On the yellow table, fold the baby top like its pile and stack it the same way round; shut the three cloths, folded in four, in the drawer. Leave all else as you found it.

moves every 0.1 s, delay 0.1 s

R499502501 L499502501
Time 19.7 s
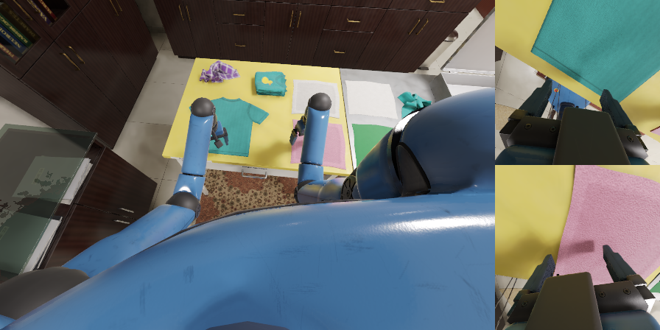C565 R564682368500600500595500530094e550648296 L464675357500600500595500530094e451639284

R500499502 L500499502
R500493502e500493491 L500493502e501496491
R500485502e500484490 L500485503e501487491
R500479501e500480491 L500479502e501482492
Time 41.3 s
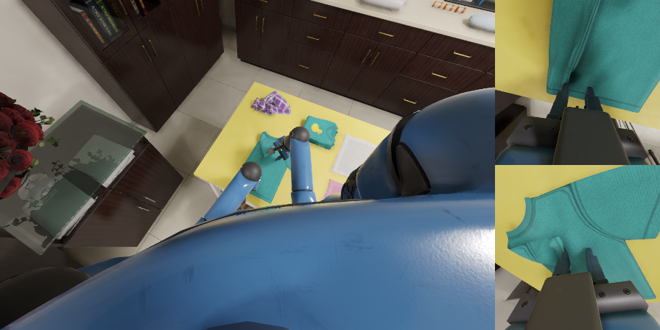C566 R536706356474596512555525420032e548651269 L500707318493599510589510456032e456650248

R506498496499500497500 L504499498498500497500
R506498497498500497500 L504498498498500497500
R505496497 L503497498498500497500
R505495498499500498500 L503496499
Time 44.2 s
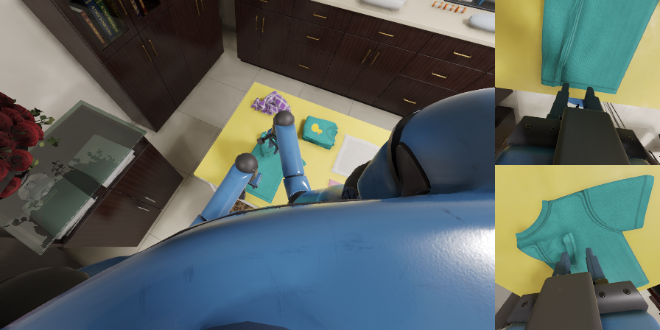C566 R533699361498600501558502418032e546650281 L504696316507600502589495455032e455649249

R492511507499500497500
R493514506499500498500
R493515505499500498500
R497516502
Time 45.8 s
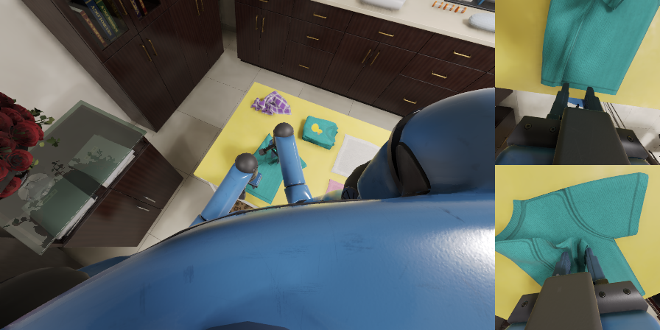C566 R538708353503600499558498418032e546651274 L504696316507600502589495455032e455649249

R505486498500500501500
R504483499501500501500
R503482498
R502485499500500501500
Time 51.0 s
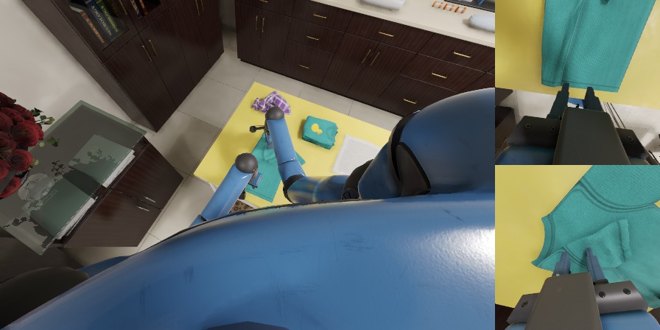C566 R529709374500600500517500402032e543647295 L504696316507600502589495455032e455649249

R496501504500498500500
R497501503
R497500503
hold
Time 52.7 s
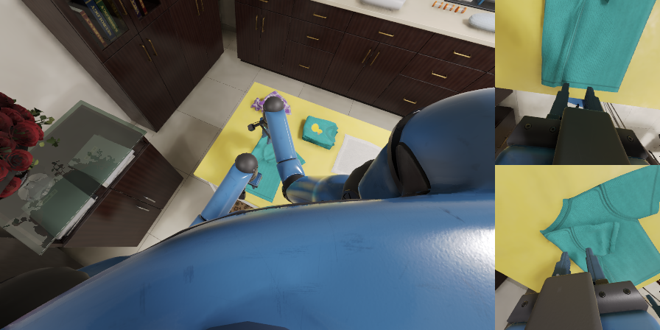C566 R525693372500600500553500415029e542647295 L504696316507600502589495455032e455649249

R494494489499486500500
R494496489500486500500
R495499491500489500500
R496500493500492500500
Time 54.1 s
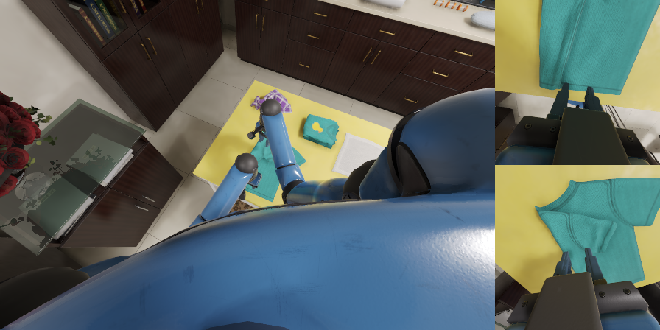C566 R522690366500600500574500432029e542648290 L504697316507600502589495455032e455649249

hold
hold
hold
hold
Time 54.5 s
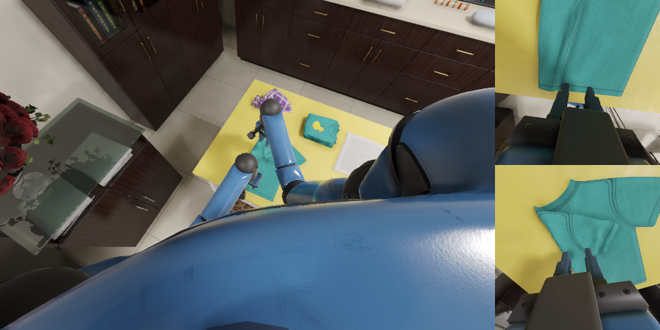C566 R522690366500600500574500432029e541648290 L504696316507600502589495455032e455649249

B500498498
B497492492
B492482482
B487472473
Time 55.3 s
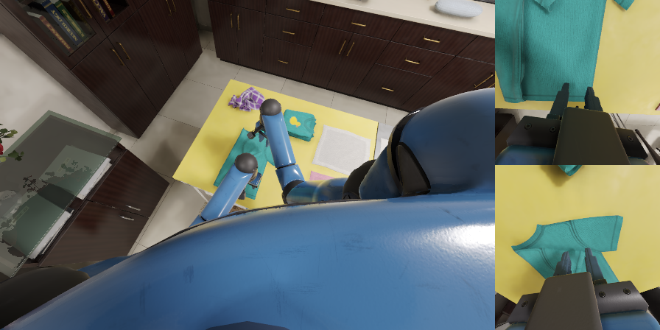C566 R522690366500600500574500432029e541648290 L503696316507600502589495455032e455649249

B493485484
hold
hold
hold
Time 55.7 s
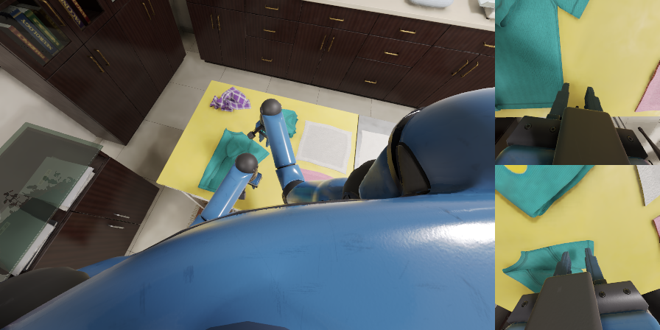C566 R521690366499600500574501432029e540648290 L503696316506600502589495455032e454649249

hold
hold
hold
hold
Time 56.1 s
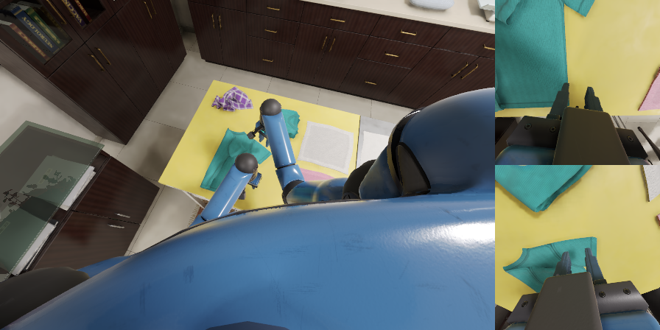C566 R522690366500600500574500432029e542648290 L504696316507600502589495455032e456649249

hold
hold
hold
R500502499 L495499504500503500500
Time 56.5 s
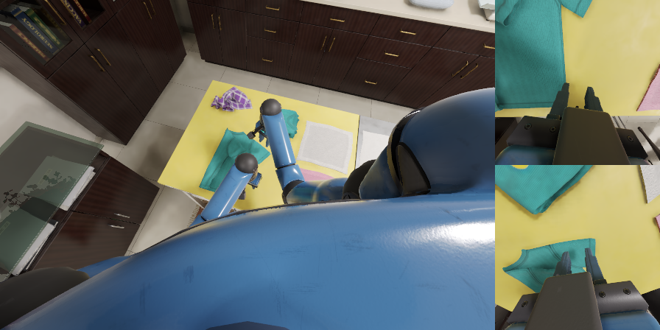C566 R522690366500600500574500432029e542648290 L504696316507600502589495455032e456649249

R501502498 L489497508501507499500
R501502497500501500500 L483495513501510499500
R500503496500501500497 L478494516501513499500
R500504495 L476493519501515498500
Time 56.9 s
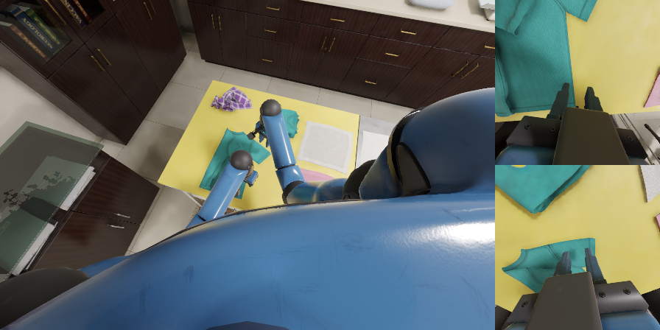C566 R522690365500600500573500432029e541648289 L499695319508600502585494447032e454649250

R500504495500501500500 L476493520501516498500
R500504495 L478495521502516499500
R500504495500501500500 L481496520502516499500
R501504496 L484497520502516498500
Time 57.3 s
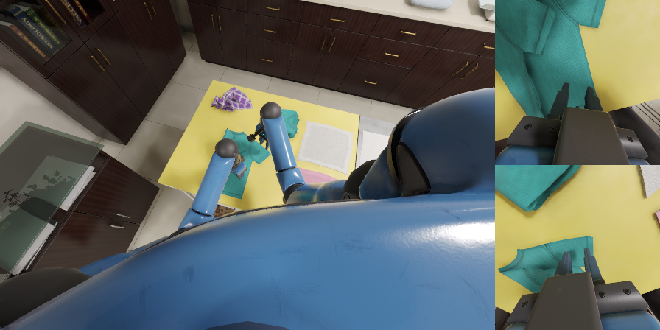C566 R522692363500600500572500431026e542649287 L489692328511599502570493429032e453649254

R500504496500501500500 L486498520501515498500
R500504495 L490499521501515499500
R500504495500501500500 L494500521502516499500
R500504496 L497501521502516499500
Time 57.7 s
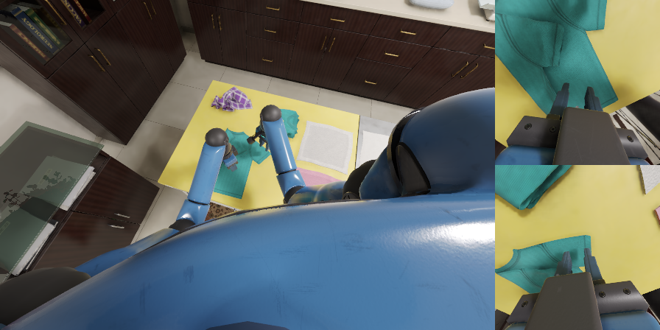C566 R522693361500600500571500430026e543649285 L483690337514599500551493414032e453647261

R500504496500501500500 L498502521502516499500
R499504496 L499503522502516499500
R499504496500501500500 L499504521501516500500
R499504496 L500505521501515500500
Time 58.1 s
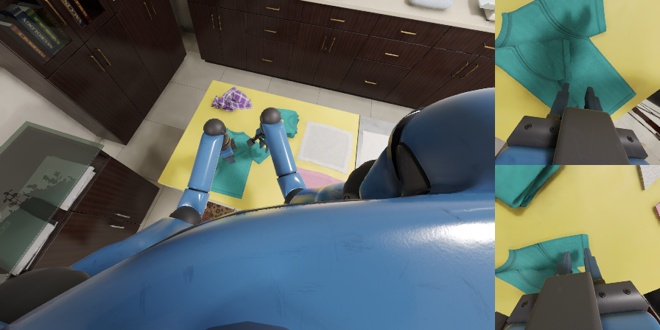C566 R522694359500600500570500429026e543650283 L482691347516599499528495404032e454643270

R499504496 L500505521502515499500
R499504496500501500500 L501506521502516499500
R498505496 L501508521501516499500
R498506496500501500500 L501509520501516499500
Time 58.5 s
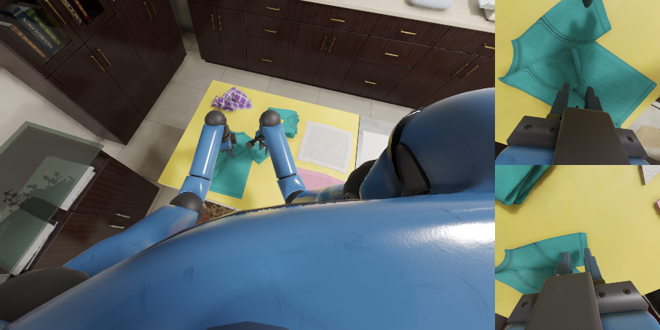C566 R522696358500600500569500428026e543650282 L482693356517599497504496400032e455638279

R498507495 L501509520502515500500
R499509494 L502511520502514500500
R499510494 L502514518502513499500
R499510495 L502515513502510499500
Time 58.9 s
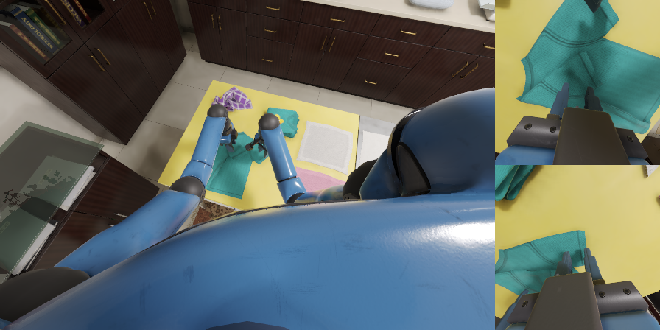C566 R521698355500600500569500427026e544650279 L483697365516598495480498402032e457631290

R499510497 L502513509502507500500
R499507498 L501508505
hold
hold
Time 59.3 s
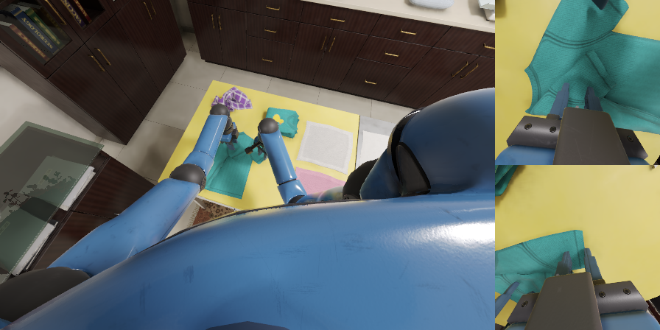C566 R520702354500600500569500427026e544651278 L484702369516598495469500405032e458625296

hold
hold
L501502501
R500500499
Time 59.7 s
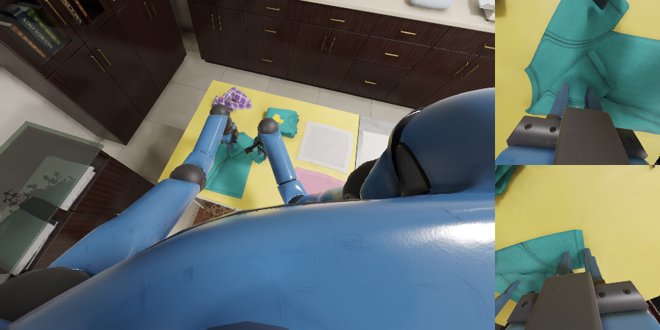C566 R520702354500600500569500427026e544651278 L484702369516599495470500405032e458625296

hold
hold
hold
R501504500500501500500 L501502500
R501507500 L501504500
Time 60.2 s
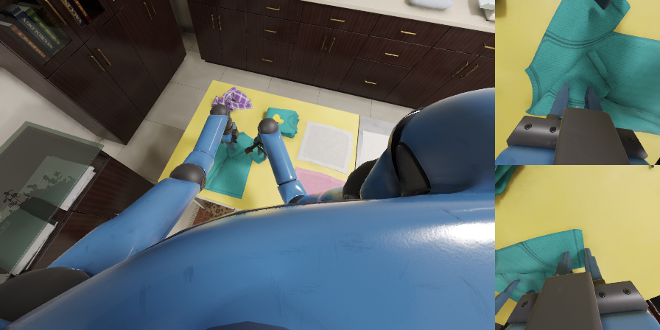C566 R520702354500600500569500427026e544651278 L484702369516599495470500405032e458625296

R501507500500501500500 L501505500
R500507500500501500500 L501505500499500500500
R500507499500501500500 L501504500
R500507499500501500500 L501504500
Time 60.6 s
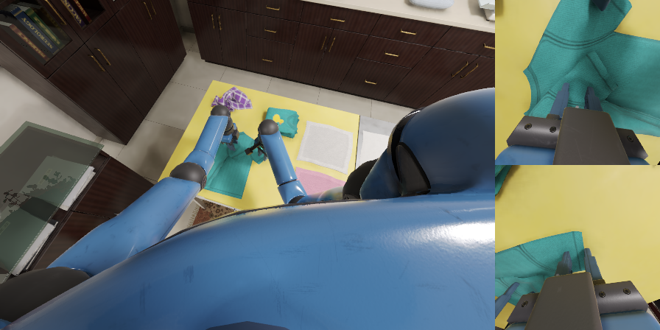C566 R521704354500600500568500426026e544651277 L484703369516598494470500405032e459624297

hold
L500502500
hold
hold
hold
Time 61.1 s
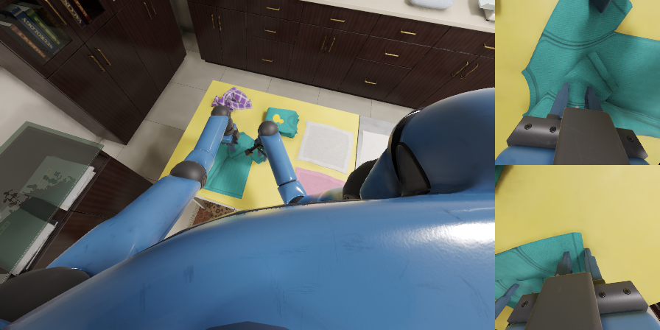C566 R521705354500600500567500426026e544651277 L484704369516598494470499405032e459623298

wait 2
R501503500
hold
R500503500
hold
R500504500
R500504500500500500493
R499504501
R498504502500500500490
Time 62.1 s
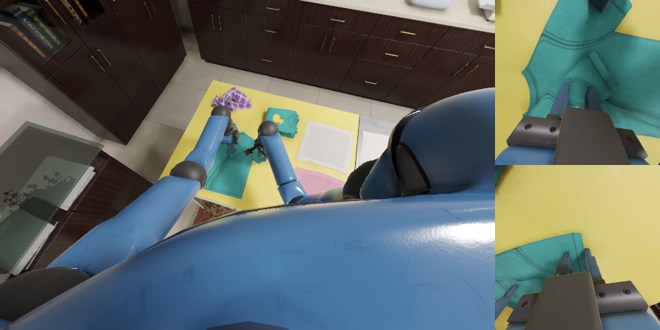C566 R521706354500600500567500426026e544651278 L484704369516598494470500405032e459623298

R498504502
R498504502500500500492
R497504503
R497504503499500500497
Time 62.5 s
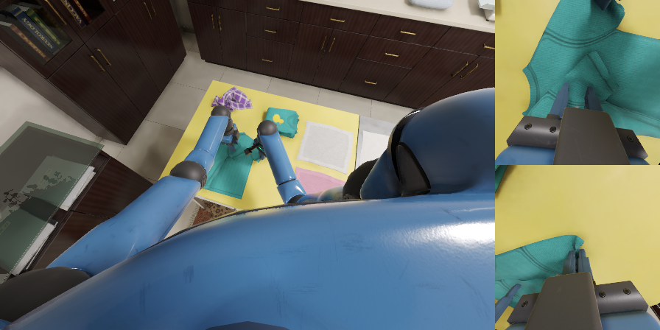C566 R520706355500600500567500426008e544651278 L484704369516598494470500405032e459623298

R498504503
R498504502500500500500
hold
hold
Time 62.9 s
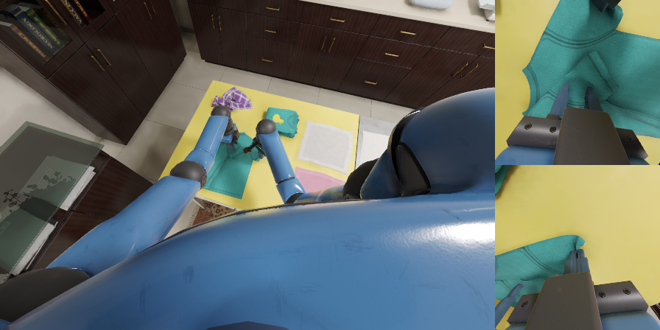C566 R519706356500600500567500426004e543650280 L484704369516598494470500405032e459623298

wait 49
L499502502
L497502503500499500500
L496501504500498500500
L495502505499497500500
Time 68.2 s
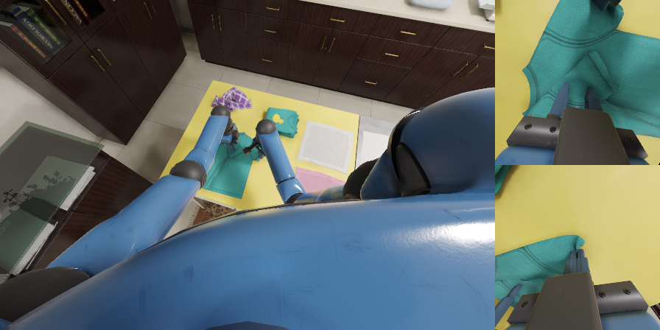C566 R519706356500600500567500426004e543650280 L484704369516598494470500405032e458623298

L494502505499496500500
R500505501 L493502505500496500500
L493502505500496500500
L494502505499496500500
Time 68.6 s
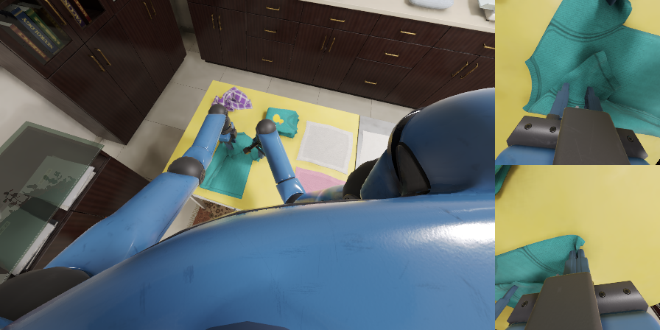C566 R519706356500600500567500426004e543650280 L481704371517598495475499403032e457621300

L494502505499497500500
L494502505500497500500
L496502504500497500500
L497502503
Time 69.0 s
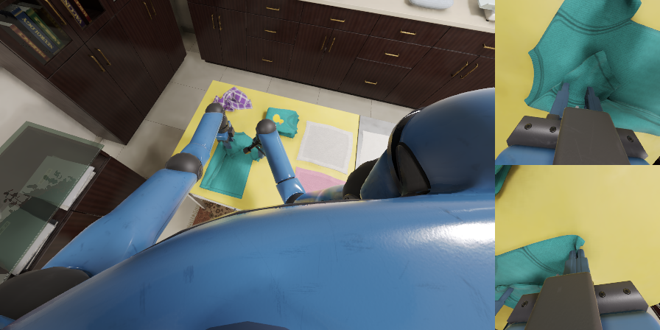C566 R519706356500600500567500426004e543650280 L479704373517598495480498402032e456619302

hold
hold
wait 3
L501503502
hold
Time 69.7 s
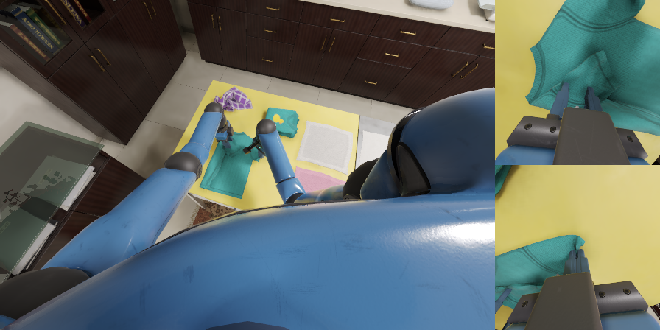C566 R519706356500600500567500426004e543650280 L478704373517598495482498402032e456619303

L500502502
hold
hold
L498502503499498501500
L496502504499497501500
